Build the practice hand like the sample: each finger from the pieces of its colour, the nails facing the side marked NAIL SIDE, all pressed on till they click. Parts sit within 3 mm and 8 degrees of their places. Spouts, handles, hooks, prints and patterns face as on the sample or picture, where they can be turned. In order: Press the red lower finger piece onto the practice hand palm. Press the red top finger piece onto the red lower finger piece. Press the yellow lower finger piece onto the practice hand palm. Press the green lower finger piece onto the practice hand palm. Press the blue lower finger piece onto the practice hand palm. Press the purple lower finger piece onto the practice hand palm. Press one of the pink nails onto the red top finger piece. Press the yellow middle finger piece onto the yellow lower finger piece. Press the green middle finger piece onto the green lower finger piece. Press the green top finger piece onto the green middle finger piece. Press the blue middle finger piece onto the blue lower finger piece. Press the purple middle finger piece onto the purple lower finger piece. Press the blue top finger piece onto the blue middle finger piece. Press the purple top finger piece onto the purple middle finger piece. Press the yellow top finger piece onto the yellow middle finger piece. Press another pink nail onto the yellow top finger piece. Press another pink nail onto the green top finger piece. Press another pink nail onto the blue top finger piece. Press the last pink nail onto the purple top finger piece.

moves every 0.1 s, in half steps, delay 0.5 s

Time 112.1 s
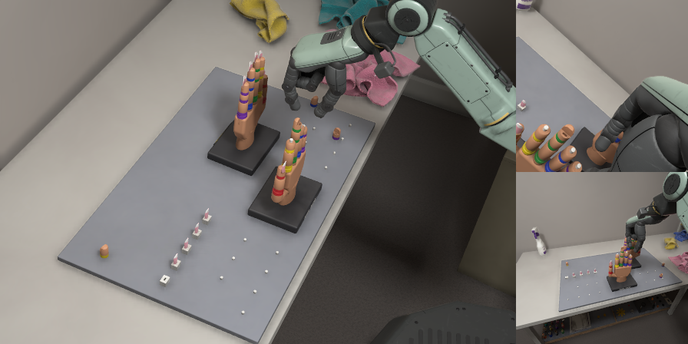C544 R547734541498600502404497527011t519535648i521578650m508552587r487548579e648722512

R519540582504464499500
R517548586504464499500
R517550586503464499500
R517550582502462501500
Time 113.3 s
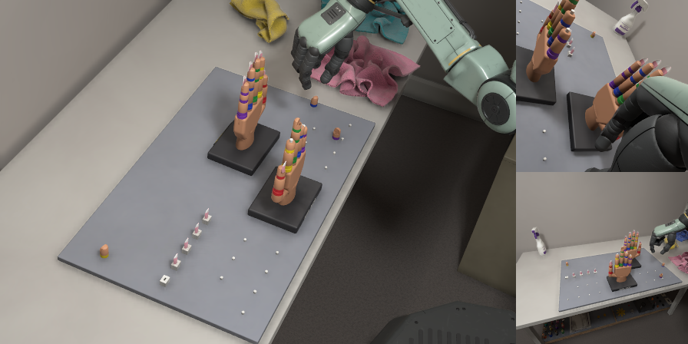C544 R556753585495600505415499447011t519535648i521578650m508553590r487548580e632717536

R505520523504462501500
R506518521504462501500
R505516516502464501500
R504514514502464501500
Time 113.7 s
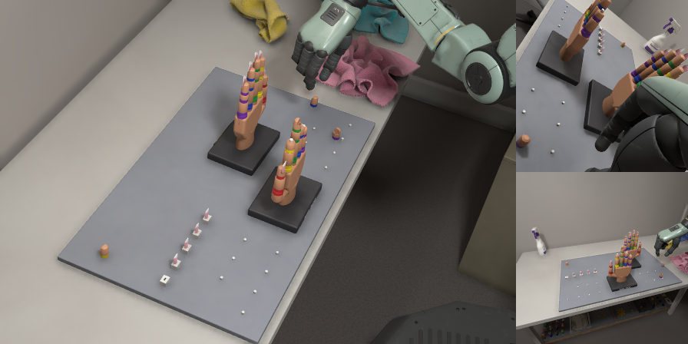C544 R559761596492600505433498426011t519535648i521578650m508553590r487548580e626712548

R502514511502464501500
R502512511500464500500
R503512509500466500500
R502514507502470501500
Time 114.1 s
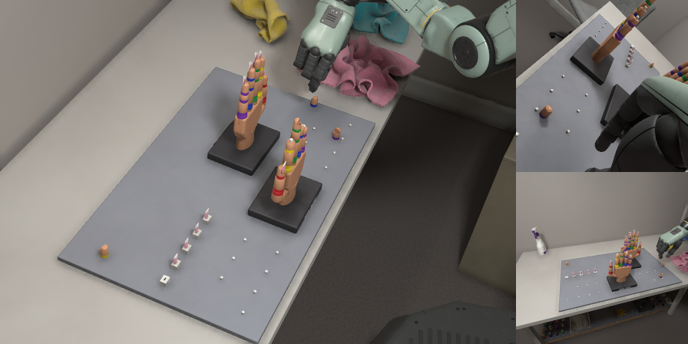C544 R560766602490599504457499410011t519535648i521578650m508553590r487548580e621706557

R501516504502476501500
R499516502500486500500
R499512502500494500500
R500506500
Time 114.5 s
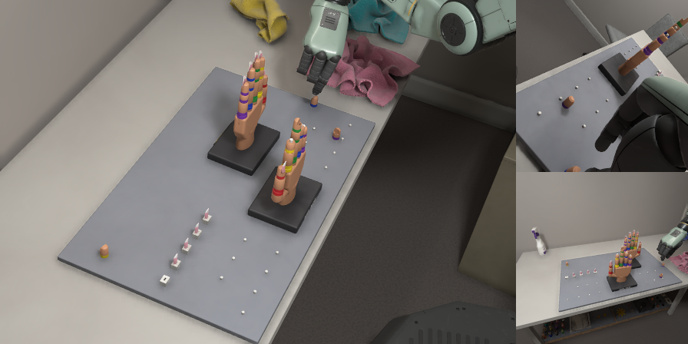C544 R561769604488599501484499401011t519535648i521578650m508553590r487548580e615699564

hold
hold
R500512500501496498500
R500526500500494500500
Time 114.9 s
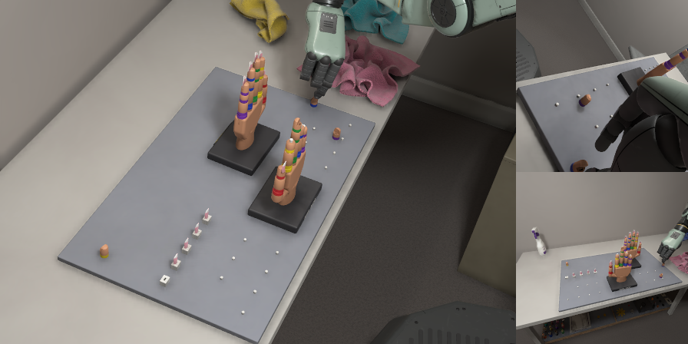C544 R561773605488599499502499400011t519535648i521578650m508553590r487548580e610694568

R499530502500494500500
R499528502502494501500t500501500i500498500
R499520502502496501500t500504500i500494500
R500512500t500504500
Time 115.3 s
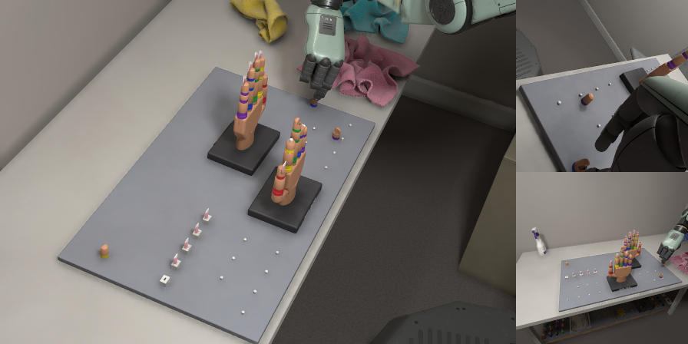C544 R561774605488599499503500400011t519535648i521578650m508553590r487548580e610693569

Rt500504500i501494500
Rt500504500i501494500
Rt500504500i501494500
Rt500501500i500497499
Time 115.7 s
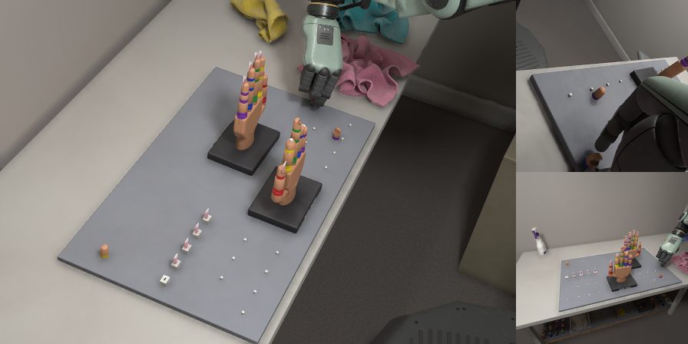C544 R561780606488599499508500400010t519535648i521577650m508553590r487548580e606688572

Rt501507498i501492497m500500498r500500498
Rt501513496i502487495m500499496r500500496
Rt502515495i503486495
Rt502516495i503485495m500500496r500500496
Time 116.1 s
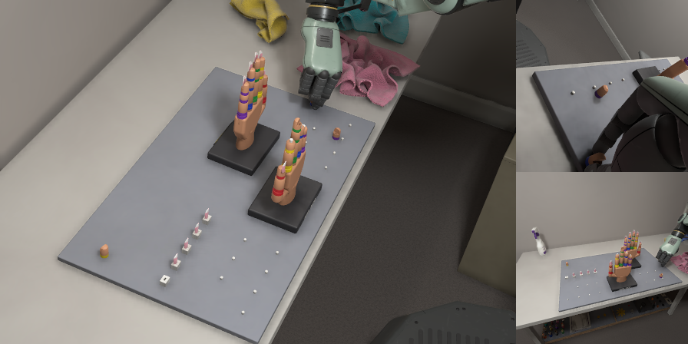C544 R561781606488599499508500400003t520539649i522570651m508553590r487548580e605687573

Rm500500496r500500497
R498488499500504500500m500500496r500500497
R499476497500510500500m500500496r500501497
R499470489500516500500
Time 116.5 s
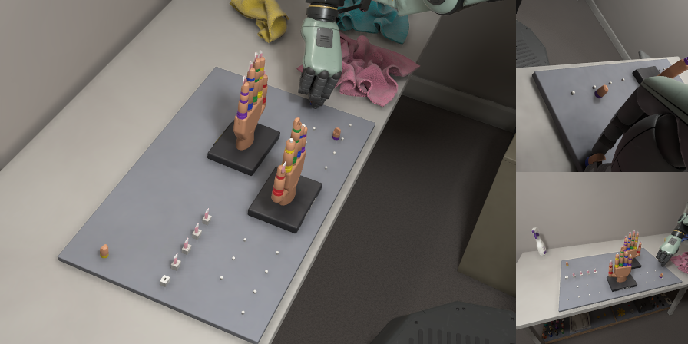C544 R561781606488599499508500400001t519540649i522568650m508552587r487548577e605687573

R499468485500522500500m500500496r500501497
R497468478500528500500
R496464473498530499500t503515495m500501497r500501497
R494460468498532499500
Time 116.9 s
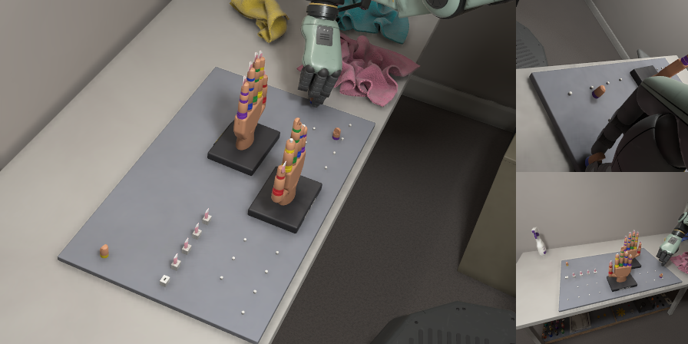C544 R560779606488599500506500400000t519541648i523568650m508552582r487548573e606688572

R492456461500534500500
R492452455500536500500m500501499r499501499
R489450450497538501500
R489448446497538501500
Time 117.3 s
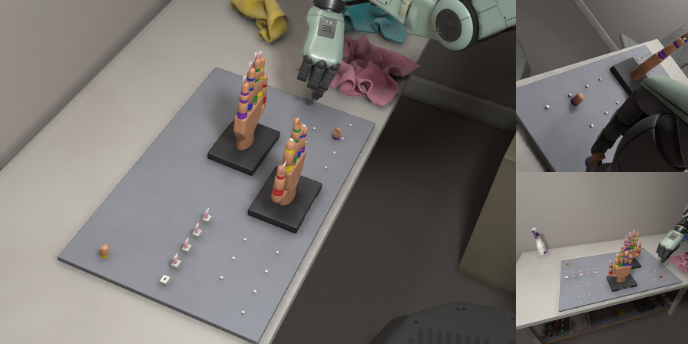C544 R560772602488599502488501401000t519541648i523568650m508553578r487550569e613699564

R488446441500538500500
R487446439500538500500t504514496
R486448434497538501500
R483448431497538501500
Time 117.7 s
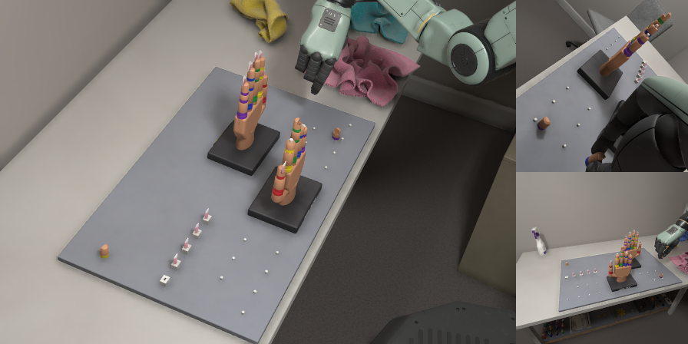C544 R558762594489599505463501407001t519541648i523569651m508554576r486551567e620708553

R482448427498538499500
R482450427500538500500
R482456427499538502500
R484460429499538502500
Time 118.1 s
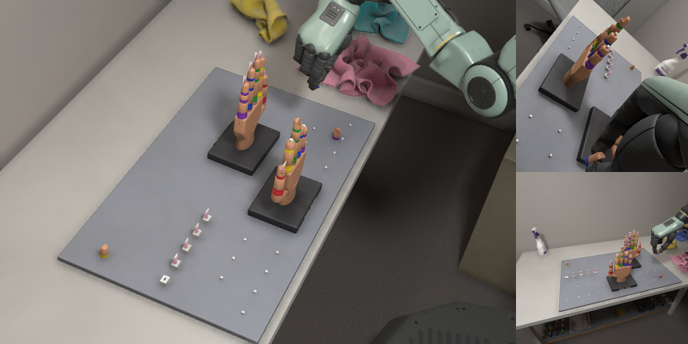C544 R555750581491599508438501422001t520541648i523569651m508554576r486551567e627715541

R486466436497538501500
R486470442497536501500
R487476449500536500500
R488480454500538500500
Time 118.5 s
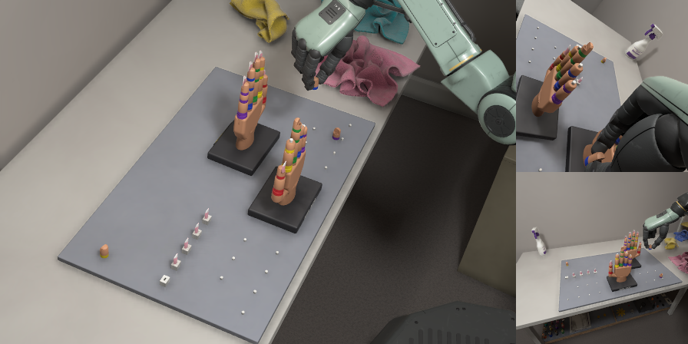C544 R552739565494599511418501443001t520541648i523569651m508554576r486551567e632719529

R490486461500538500500
R492488468499536502500
R492492472499536502500
R494494475500536500500
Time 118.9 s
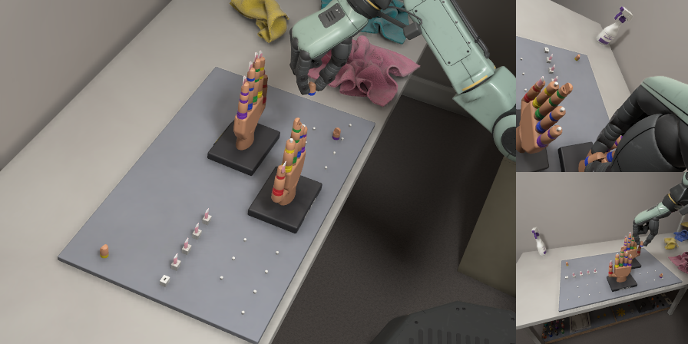C544 R548731552496599512405500468001t520541648i523569651m508554576r486551567e637721520

R494496479500536500500
R496498482500538500500
R495500484500538500500
R496500486500536500500
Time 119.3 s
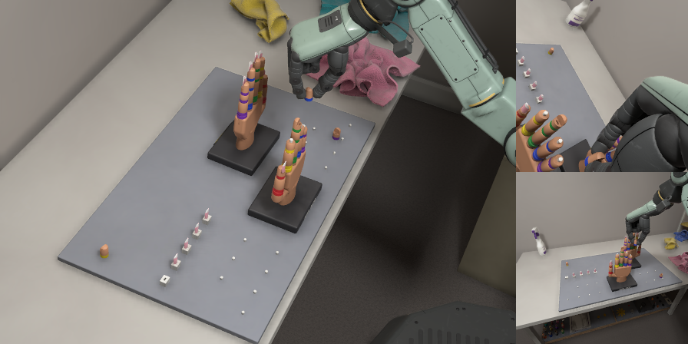C544 R547728544500599512400500497001t520541648i523569651m508554576r486551567e640722515

R498502489500536500500
R496502488500538500500
R495504490500538500500
R497504491501536498500
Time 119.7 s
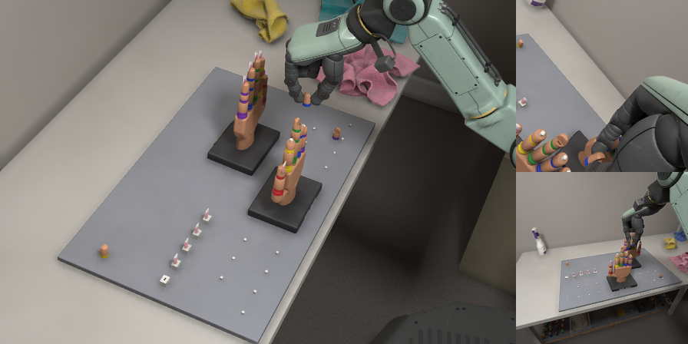C544 R546728539503599512403500525001t520541648i523569651m508554576r486551567e641722513

R499506491501536498500
R498506493500536500500
R497508495500532500500
R499512497500526500500t504515495
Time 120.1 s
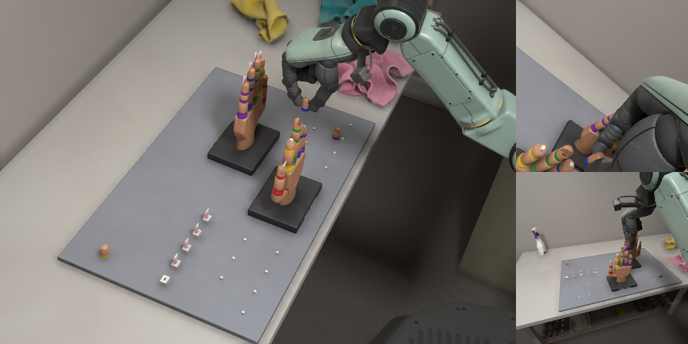C544 R545728536506599510414500552001t520541648i523569651m508554576r486551567e639722512

R499518497501518498500
R500520500501510498500
R500512500
hold
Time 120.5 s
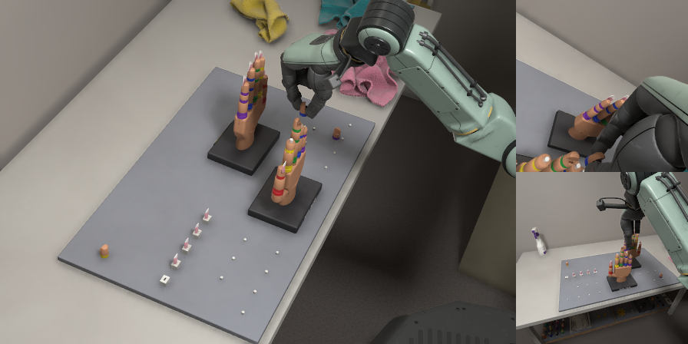C544 R544729535509599508432500573001t520541648i523569651m508554576r486551567e635721511

hold
R500502500507510504500
R503506499513518506500
R503506499509512503500
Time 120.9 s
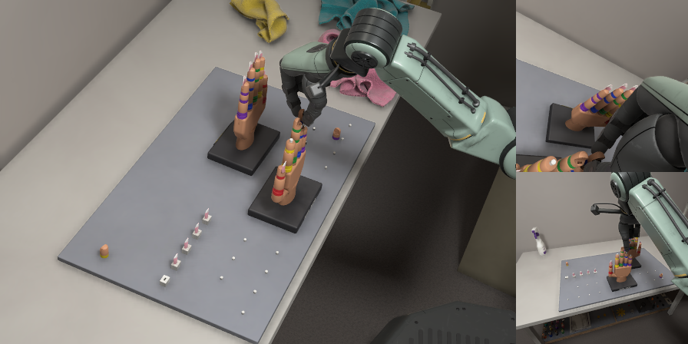C544 R544733534510599507441500581001t521541648i523569651m508554576r486551567e633721510

R500506500504504501500
R499508502
R500512500
R500516500
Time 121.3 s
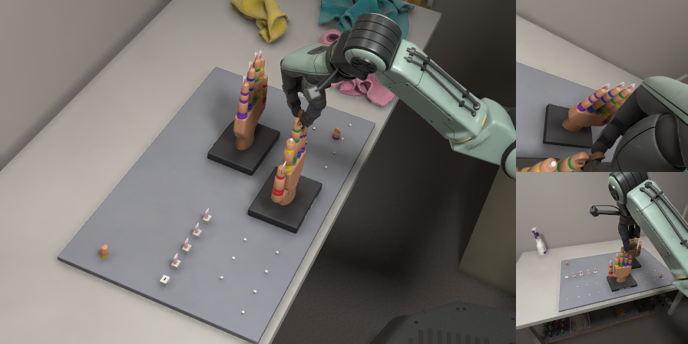C544 R544733534509599510445496584001t522541648i523569651m508554576r486551567e633721510

R500518500500502500500
R502520501500506500500
R502524501500508500500
R500524500t503514496
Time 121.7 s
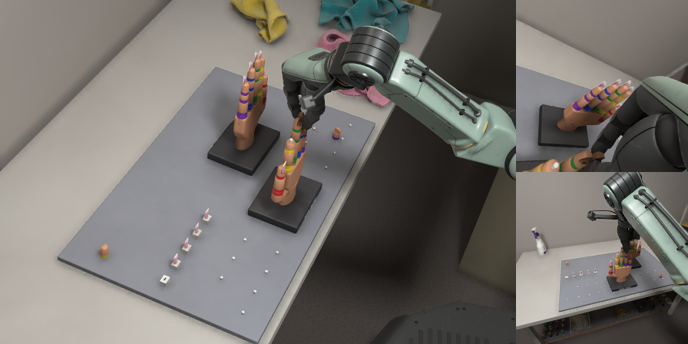C544 R544735535508599513449493585001t522541648i523569651m508554576r486551567e634721509

Rt500514496
hold
hold
R502512501t502507498i501492497
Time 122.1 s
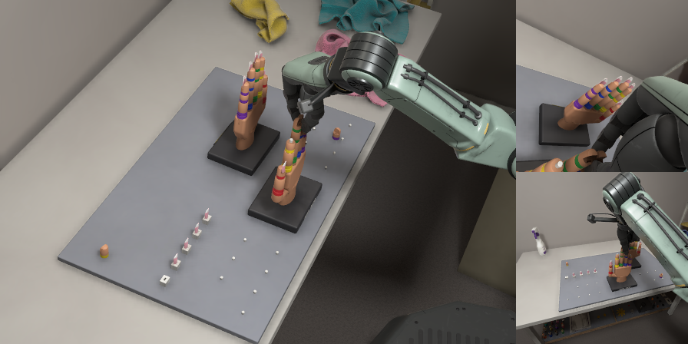C544 R544737535507599513451492587001t521542648i523569650m508554576r486551567e635721509

R502504501t501500500i500500501
R500504500t501499500i500501500
hold
R502506501t501499500i500501499
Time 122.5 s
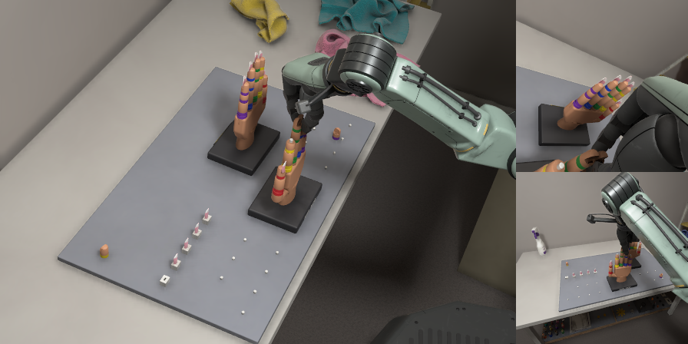C544 R544737534507599513452492588001t518542648i523569650m508554576r486551567e635721509

Rt501499500
Rt501495500i499504500
Rt501495500i499505500
Rm500500501r500500501
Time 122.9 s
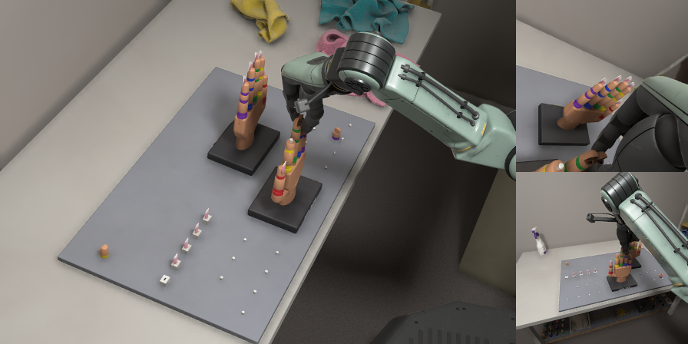C544 R544737534508599512452493588003t518540648i522570651m508554576r486551567e634721509

Rt500499501i499503500m500501504r500498506
R500490500t500501501m500498508r501497508
R500476500500502500500m500496507r501497508
R501464503m500499507r501499506
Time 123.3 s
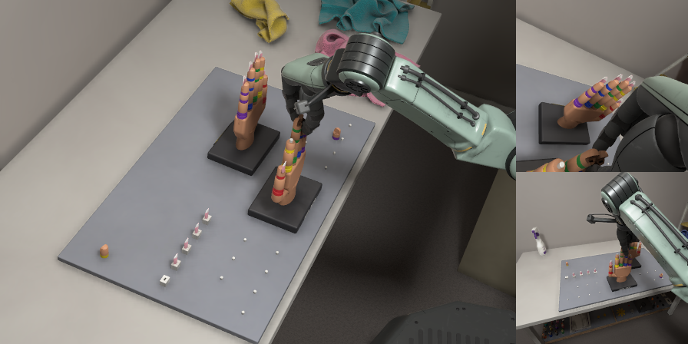C544 R544738534508599512452493588007t519537648i522573650m508554576r486551567e635721509

R504460508498504499500t500499500m500500506r500500504
R508470522498504499500t500499500m500501504
R516490539497504501500m500500503
R527510558r500500501
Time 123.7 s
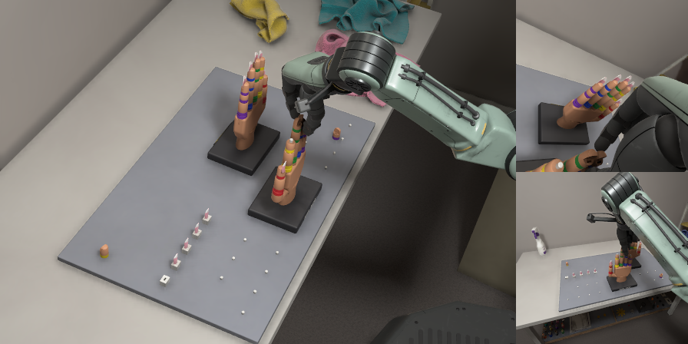C544 R544736534508599512452493588010t520535649i521577650m508553582r486549574e634721509

R536524573497500503500
R540534581497506503500
R541540579497518503500
R535542567499528504500
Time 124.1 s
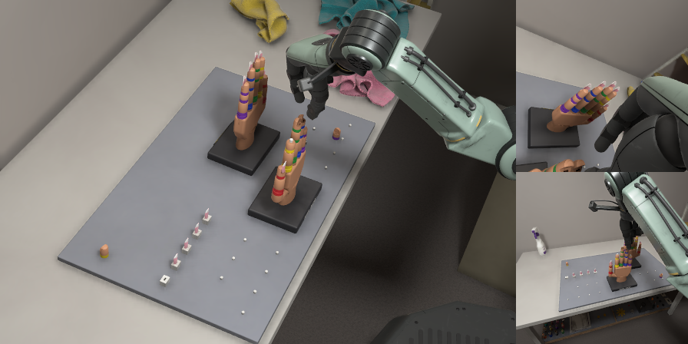C544 R546729538508599511455494589010t520535649i521577650m508552588r487548579e631720509

R526538549499534504500
R520532536499536502500
R516528527499538502500
R516528522499538502500
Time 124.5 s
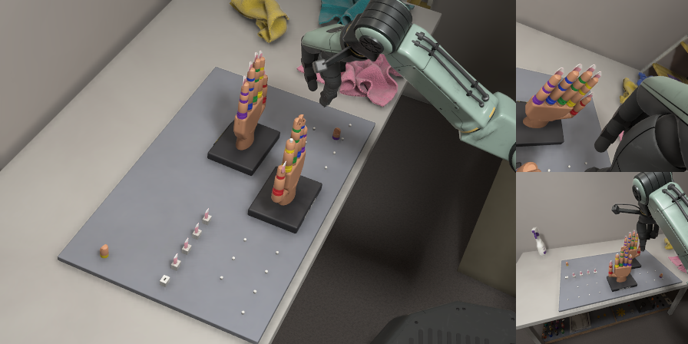C544 R554735554507599508458496591010t520535649i521577650m508552590r487548580e639722512

R514528520499536502500
R513528519502536501500
R513528519502538501500
R513532519499538502500
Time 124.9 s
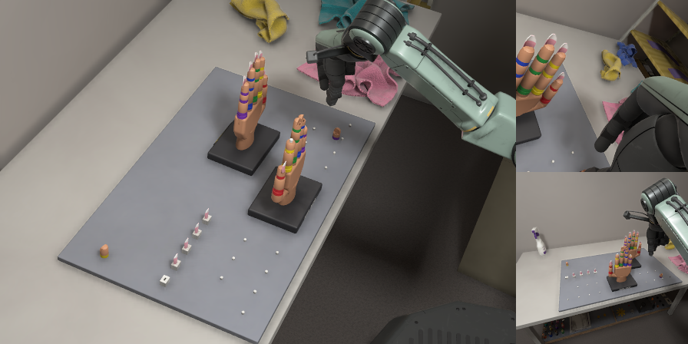C544 R559743564506600504483497598010t520535649i521577650m508552590r487548580e641722513

R514534520499536502500
R516536522499536502500
R519540525499536502500
R519544525501536503500
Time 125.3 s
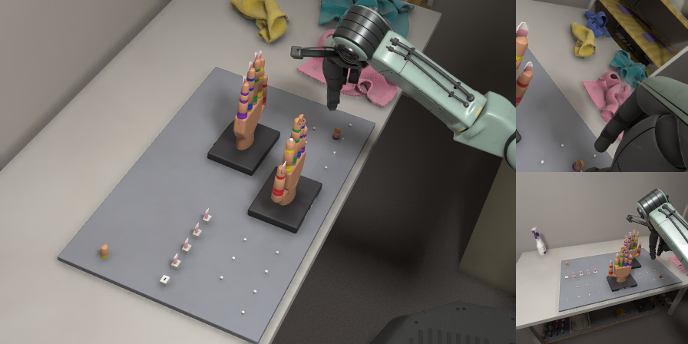C544 R562749568505600502511497599010t520535649i521577650m508552590r487548580e639722514

R521546526501536504500
R521548526501534504500
R518544523501530503500
R512538515502524501500
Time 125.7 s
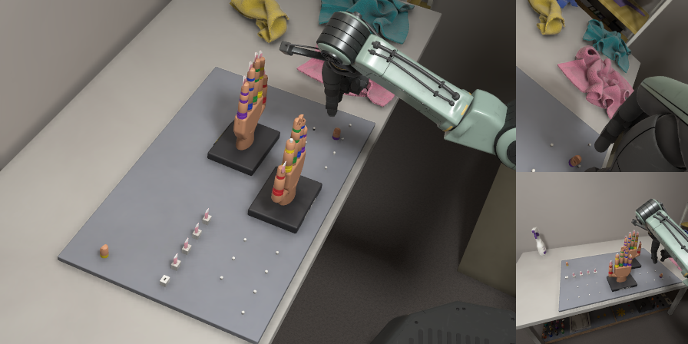C544 R566757573504600500539499592010t520535649i521577650m508552590r487548580e635721516

R506532506500514500500
R501522503499506502500
hold
hold
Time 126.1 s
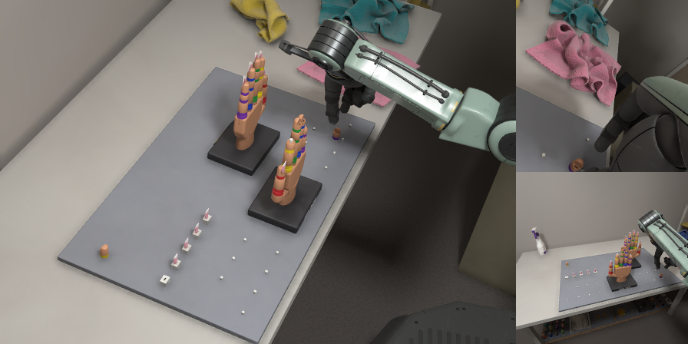C544 R570768579501600500562500579010t520535649i521577650m508552590r487548580e633720518

hold
R500514500
R500526500
R500530500
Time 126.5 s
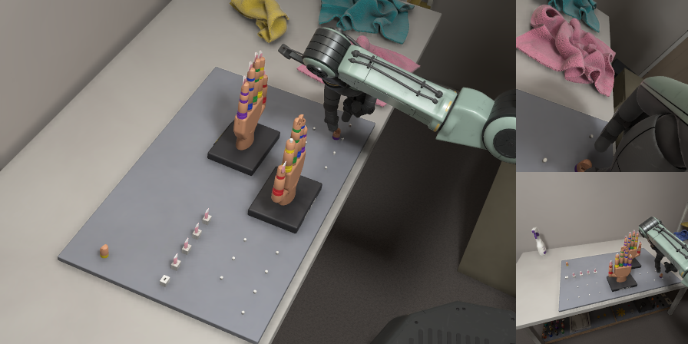C544 R571774580500600500569500572010t520535649i521577650m508552590r487548580e631720519

R500528500t500502500i500497500
R498520499t500505500i500494500
R498512499t500505500
Rt500505500i501494500
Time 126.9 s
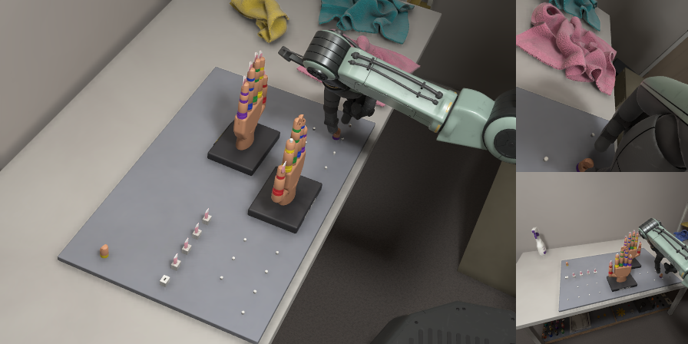C544 R571776580500600500569500572010t520535649i521577650m508552590r487548580e631720519

Rt500505500i501494500
Rt500502499i501497499
Rt500507498i501492497m500500498r500500498
Rt501513495i502487494m500499496r500500496
